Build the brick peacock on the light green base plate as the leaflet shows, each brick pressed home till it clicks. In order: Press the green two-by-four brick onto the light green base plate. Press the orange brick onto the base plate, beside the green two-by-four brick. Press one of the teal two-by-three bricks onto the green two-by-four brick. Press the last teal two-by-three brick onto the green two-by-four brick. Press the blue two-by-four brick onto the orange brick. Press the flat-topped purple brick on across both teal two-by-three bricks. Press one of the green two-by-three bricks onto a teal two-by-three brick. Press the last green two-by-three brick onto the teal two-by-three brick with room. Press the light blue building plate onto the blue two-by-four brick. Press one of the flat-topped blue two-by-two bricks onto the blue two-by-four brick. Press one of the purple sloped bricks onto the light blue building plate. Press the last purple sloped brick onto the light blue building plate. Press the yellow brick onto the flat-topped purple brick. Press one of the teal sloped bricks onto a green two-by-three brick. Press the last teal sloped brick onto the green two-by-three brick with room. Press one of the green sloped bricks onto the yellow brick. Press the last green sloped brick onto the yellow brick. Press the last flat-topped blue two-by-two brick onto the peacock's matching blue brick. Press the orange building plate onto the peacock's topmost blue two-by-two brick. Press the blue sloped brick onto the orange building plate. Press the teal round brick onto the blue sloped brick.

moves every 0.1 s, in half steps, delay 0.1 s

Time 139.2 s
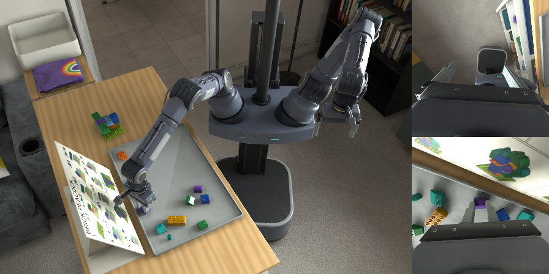C548 R439830455500600500419500559024e481733510 L608762490500600500400500505110e635698563

hold
R501500502
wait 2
R501476504
R498452509500498500500
R489444526500492500500
R479454548500486500500e496462530
R465464573500478500500
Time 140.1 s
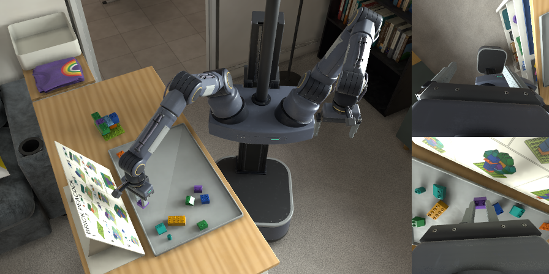C548 R436819462500600500415500552024e481726515 L608762490500600500400500505110e635698563

R457472590500472500500
R453476601500470500500
R455478601500470500500
R455480601500470500500
R454482599500470500500
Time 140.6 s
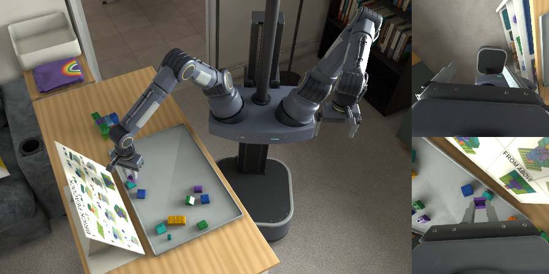C548 R423813488500600499404500527024e474715531 L608762490500600500400500505110e635698563

R453484601502470499500
R453484603502470501500
R453486601501470502500
R454488599500470500500
R455490601500468500500
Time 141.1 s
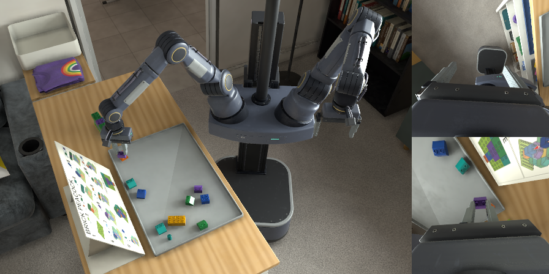C548 R411810513500600500400500501024e467709547 L608762490500600500400500505110e635698563

R455492601500468500500
R453494603500470500500
R453496601500470500500e482504524
R453498601501470502500
R453498601501468502500
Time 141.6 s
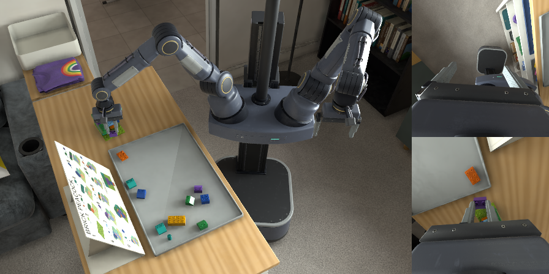C548 R396809542500600500404500470024e462709556 L608762489500600500400500505110e634698563

R455500601501468502500
R453502603500468500500
R455506596500472500500
R457508590501474502500
R471512565501480502500
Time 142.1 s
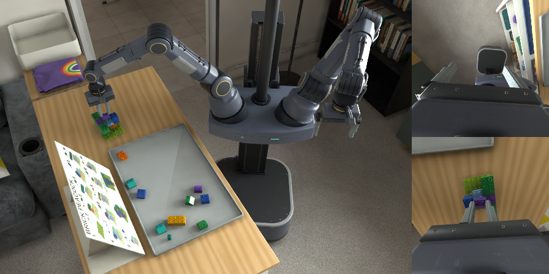C548 R384811566500600500415500448024e453715562 L607762490500600500400500505110e634698563

R485516540500488500500
R495512518500494500500
hold
hold
hold
hold
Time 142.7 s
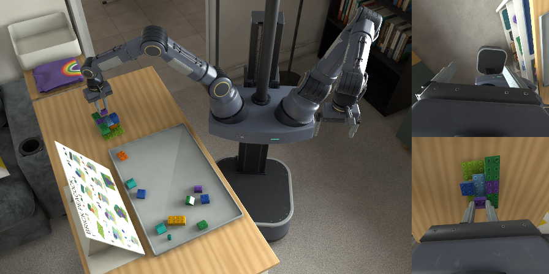C548 R382813571500600500418500443024e450717563 L607762490500600500400500505110e634698563

hold
hold
hold
R504498501
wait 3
R501502502
R501506502
R502508499
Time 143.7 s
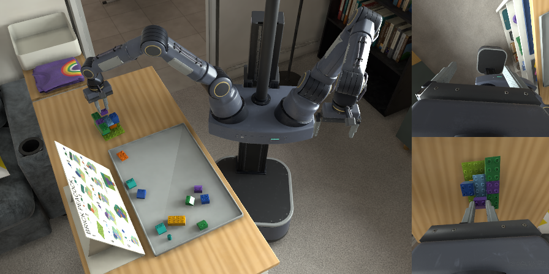C548 R382814571500600500418500443024e450717563 L608762490500600500400500505110e634698563

R502508501
R502508501
R501506502
R499504498
R499502498
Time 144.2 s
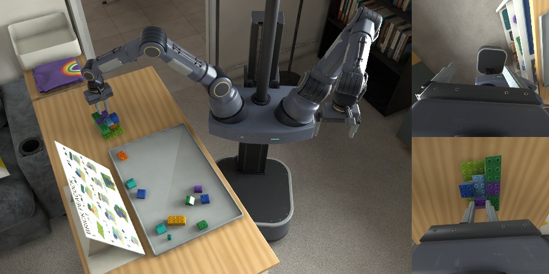C548 R382816570500600500418500443024e449718562 L608762490500600500400500505110e634698563

R503500495
R508498491
R511498488
R513498486
R511498488
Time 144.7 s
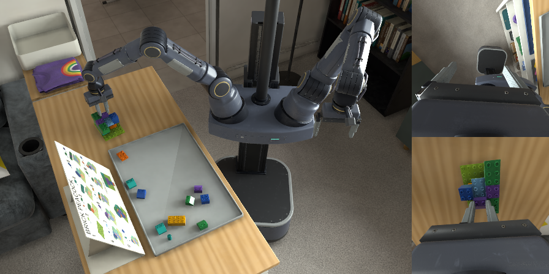C548 R383817568500600500418500443024e450717561 L608762490500600500400500505110e634698563

R508500493
hold
R502498499
hold
hold
R502498501500498500508
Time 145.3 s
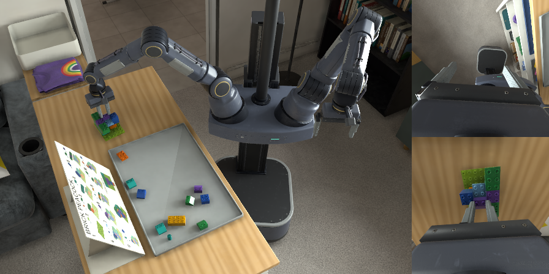C548 R384817566500600500418500443024e451717561 L608762490500600500400500505110e634698563

R502500501
R502502501500500500500
R502504501
R502506501
R502510501
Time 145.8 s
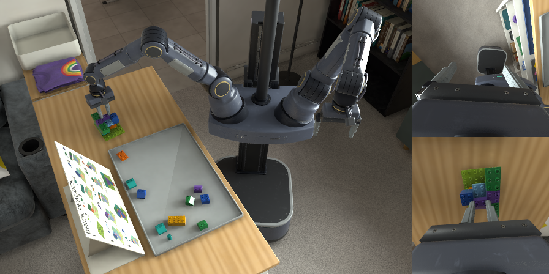C548 R384818566500600500418500442025e450717561 L608762490500600500400500505110e634698563

R504518501
R504522501
R504520501
hold
hold
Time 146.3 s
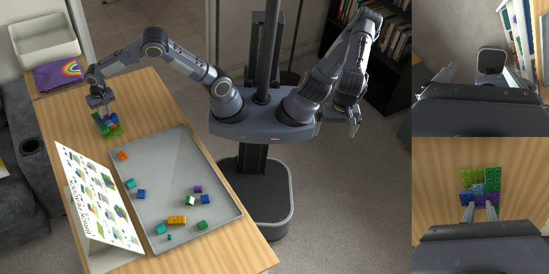C548 R384819566499600500418499442025e450717561 L608762490500600500400500505110e634698563

R504510501499500498490
R502502501499500498510
R502500501
hold
hold
R502500501
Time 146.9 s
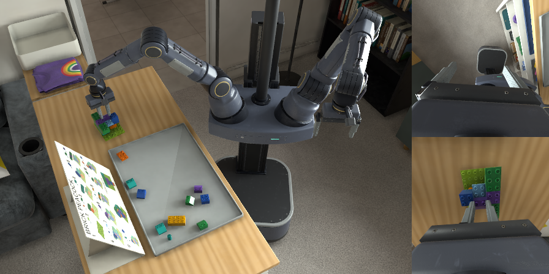C548 R384819566500600500418500442035e450717561 L608762490500600500400500505110e634698563

hold
hold
hold
R512482492500502500506
R526468482500504500500
R548470463500508500500
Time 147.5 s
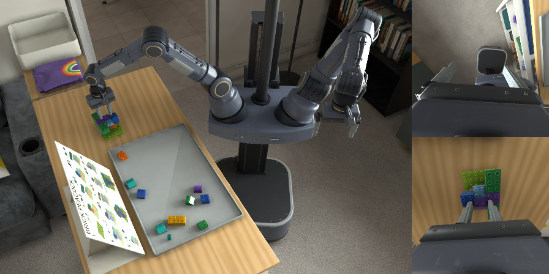C548 R387815564500600500417500444039e453715561 L607762490500600500400500505110e634698563

R568484447500510500500
R580490437500512500500
R585494433500514500500
R587496429500514500500
R586498429500514500500
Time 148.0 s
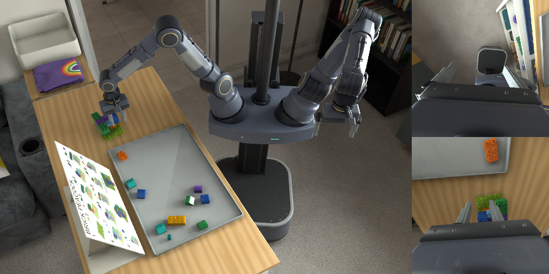C548 R408813547500600500411500453041e466705563 L608762490500600500400500505110e634698563

R584500432500514500500
R586500431499514498500
R586502431499514498500
R584504432500514500500
R586506429500516500500
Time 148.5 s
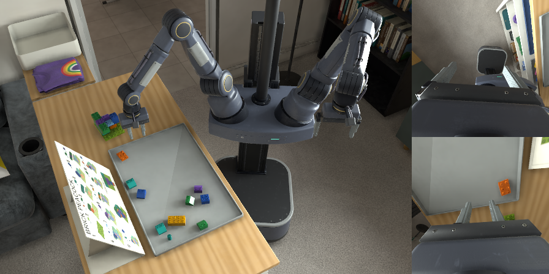C548 R432814527500600501406500466041e473701566 L608762490500600500400500505110e634698563

R586508431499516498500
R586510431498514499500e514498471
R584510432498514501500
R586510431500514500500
R584514432500514500500
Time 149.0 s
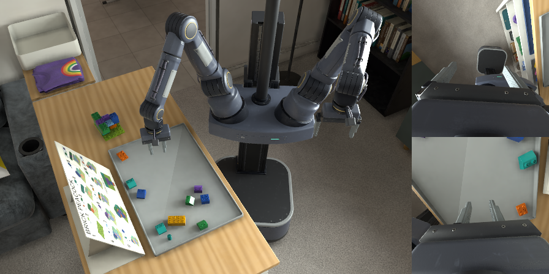C548 R453817510500600500402500478041e477701558 L608762489500600500400500505110e634698563

R582514432499514498500
R584516432499514498500
R583518434500514500500
R584518432498514501500
R579518435498514499500
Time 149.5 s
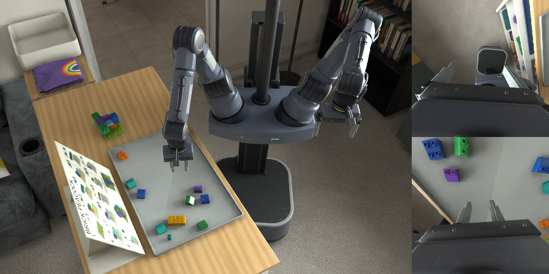C548 R476822491499600500400499491041e485704542 L608762489500600500400500505110e634698563

R576520440499512498500
R561518451500510500500
R542512467498506501500
R521504486498504499500
R505500496
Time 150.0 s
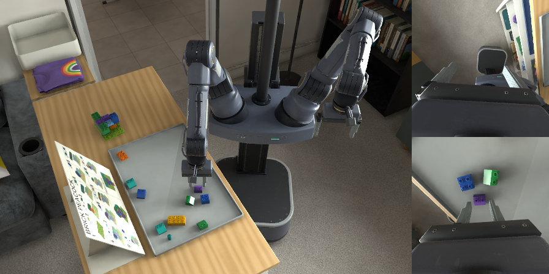C548 R490826480500600500400500499041e493708531 L608762489500600500400500505110e635698563

hold
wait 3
R499498502
R497498503
hold
hold
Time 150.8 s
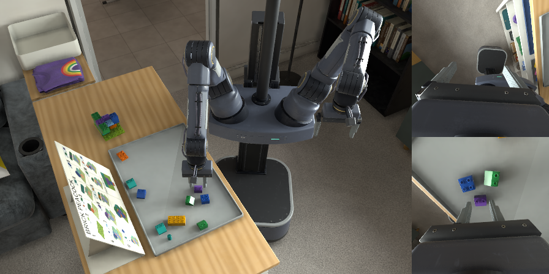C548 R490826479500600500400500499041e493708531 L608762490500600500400500505110e635698563

hold
R501512502
R501522502
R501520502
R501510502
hold
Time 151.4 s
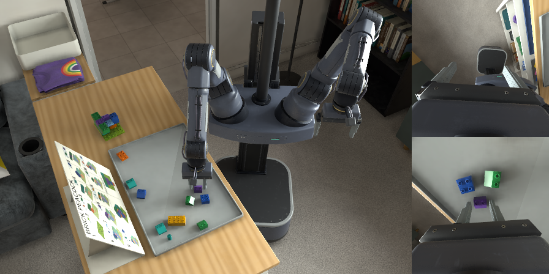C548 R490829479500600500400500499041e493710529 L608762489500600500400500505110e635698563

hold
R501498502500500500460
hold
hold
hold
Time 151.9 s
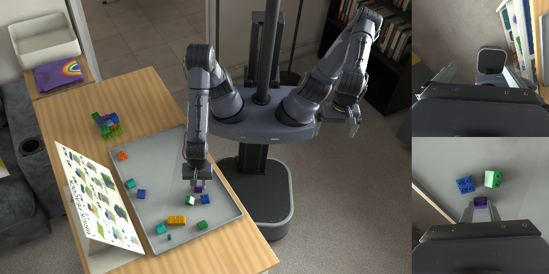C548 R490830480500600500400500499025e493710529 L608762490500600500400500505110e635698563

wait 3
R499500502
R499502502
hold
hold
R499476502500502500500
R495452506500504500500
R480446518500514500500
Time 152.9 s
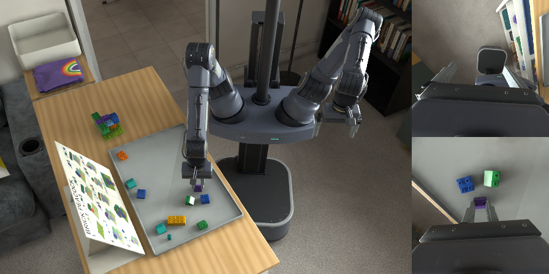C548 R489823480500600500400500502024e492707532 L608762489500600500400500505110e634698563

R460454535500528500500
R441464548500544500500
R430474560502552499500
R423478564502556499500
R421480565500558500500
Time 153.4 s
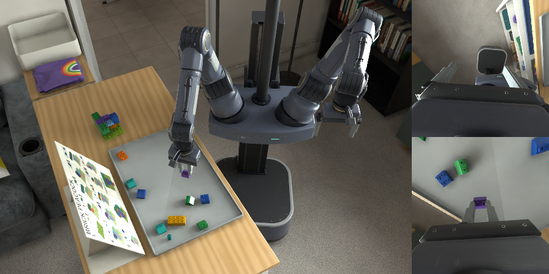C548 R473816492501600500408501540024e487701546 L608762490500600500400500505110e634698563

R423480564501558502500
R423482564501558502500
R422484567500558500500
R423484564500558500500
R421486565502558499500
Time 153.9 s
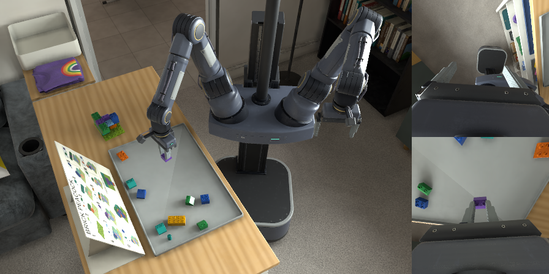C548 R452811509500600499442501582024e482699559 L608762490500600500400500505110e634698563

R423488564502556501500
R421488565501558502500
R423490564500558500500
R421492565500558500500
R421494565501558502500
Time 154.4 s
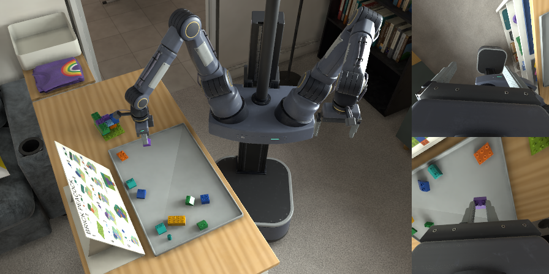C548 R431809526501600500493500600024e478699562 L608762490500600500400500505110e634698563

R424494566501558502500e488510474
R424496566500558500500
R421498565500558500500
R421500565500558500500
R422500567501558502500
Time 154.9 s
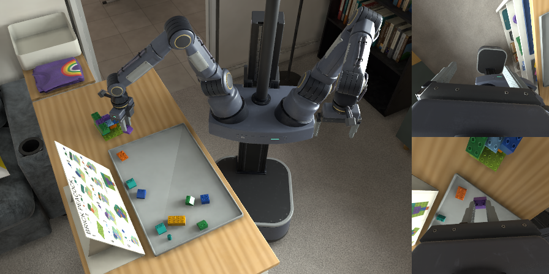C548 R407808545501600500551500586024e472704553 L608762489500600500400500505110e634698563

R422502567501558502500
R430506560501554502500
R435512556500550500500
R455520538500534500500
R479524521501516502500
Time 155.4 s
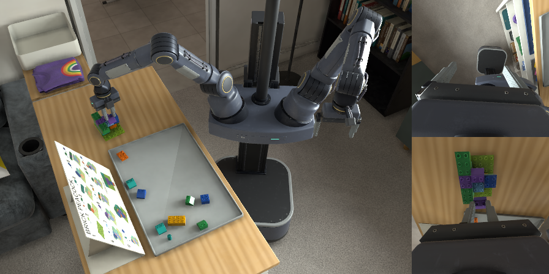C548 R391811557501600500580499559024e459715546 L607762490500600500400500505110e634698563

R495516510501506502500
hold
R502498501
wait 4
R504498501
hold
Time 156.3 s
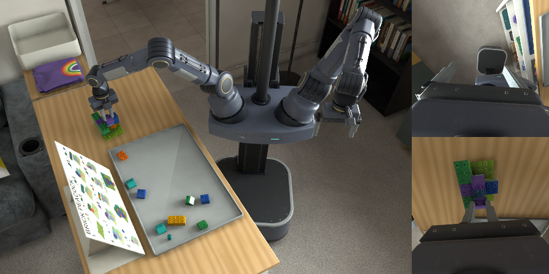C548 R390813558500600500582500557024e458717545 L608762489500600500400500505110e634698563

hold
hold
R503502503
R503506503
R503508503
R501508502
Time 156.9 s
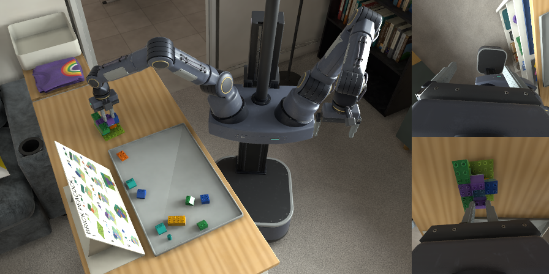C548 R391815558500600500582499557024e457717545 L608762489500600500400500505110e634698563

R501506502
R500506500
R500504500
R497502503
R496500507
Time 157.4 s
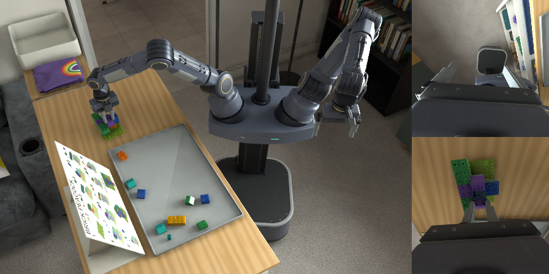C548 R390817558500600500582500557024e456718545 L608762489500600500400500505110e634698563

R495500510
R494498514
R492498517
R492498515
R495500512
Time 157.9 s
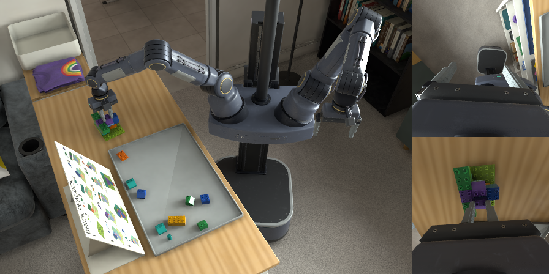C548 R388817561500600501582500557024e454720545 L608762490500600500400500505110e634698563

R500500506
hold
hold
R502500501498498501508
R502504501
R501508504
